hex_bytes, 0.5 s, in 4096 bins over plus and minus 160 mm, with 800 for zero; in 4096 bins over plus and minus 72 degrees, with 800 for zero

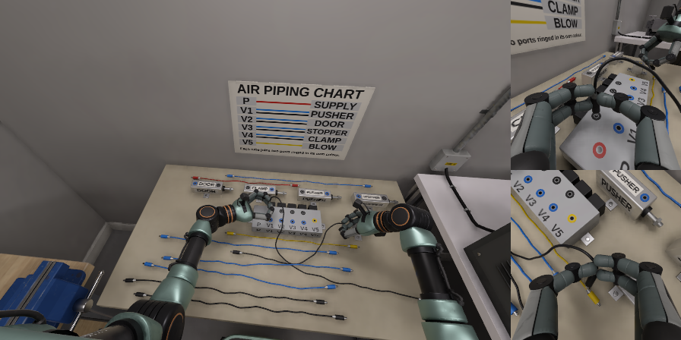R 303 699 359, -36 86 37, 70 -1 71, 0, tips 0 -7 130, 12 6 130, -12 8 131. L 57 675 437, 89 20 40, 41 0 -91, 3, tips 0 10 129, 12 -10 130, -12 -11 131. Base. Camera 763, 0 75 66, 100 0 0

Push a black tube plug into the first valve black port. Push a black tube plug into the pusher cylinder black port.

26872564286752C6C4FFF800800800800800800800800800800800800800800800FFF800800800800800800800800800800800800
